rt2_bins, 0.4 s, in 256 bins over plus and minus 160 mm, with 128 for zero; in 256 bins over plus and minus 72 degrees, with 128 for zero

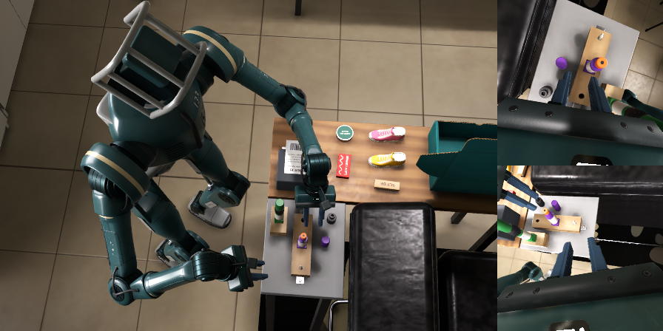R 476 -186 1001, 46 47 -76, 72 -69 1, 26. L 514 37 910, 25 -41 -88, -83 -56 3, 30. Base. Camera 727 -550 2691, -24 33 -91, 84 54 -3

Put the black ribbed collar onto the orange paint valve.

0 128 128 128 128 128 128 194 138 147 124 138 134 177 138 128 128 128
